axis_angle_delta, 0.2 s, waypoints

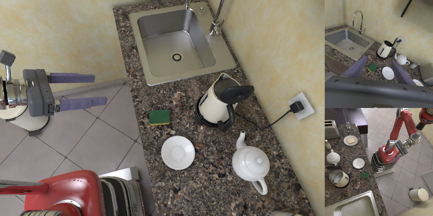R 327 327 1292, 85 13 -51, 28 -93 23, 94. Camera 436 18 1784, 12 38 -92, 97 -25 2

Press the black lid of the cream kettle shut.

position: 5.3 -1.8 -0.5; rotation: 0.73 0.00 -0.69 2.2; gripper: 5.4
